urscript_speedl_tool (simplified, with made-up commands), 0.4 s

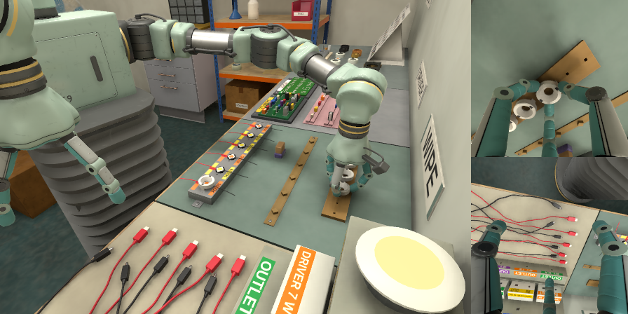R -261 247 309, 0 100 0, 73 0 69, 142, tips 0 -82 147, 71 41 147, -71 41 147. L 231 443 506, 0 100 0, -63 0 -77, 34, tips 0 24 146, 22 -13 146, -22 -13 146. Base. Camera 470, -3 56 83, 100 6 0

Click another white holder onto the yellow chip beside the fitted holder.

right: speedl(in_tool([0.000, 0.000, 0.000, 0.00, 0.00, 0.00]), a=5)
right: rq_move(0)
right: set_thumb([0.000, 0.000, 0.000])
right: set_index([0.000, 0.000, 0.000])
right: set_middle([0.000, 0.000, 0.000])
left: speedl(in_tool([-0.002, 0.001, -0.052, 0.00, 0.00, 0.00]), a=5)
left: rq_move(221)
left: set_thumb([0.000, -0.008, -0.005])
left: set_index([-0.011, 0.005, -0.011])
left: set_middle([0.009, 0.006, -0.009])
set_base([0.000, 0.000, 0.000])
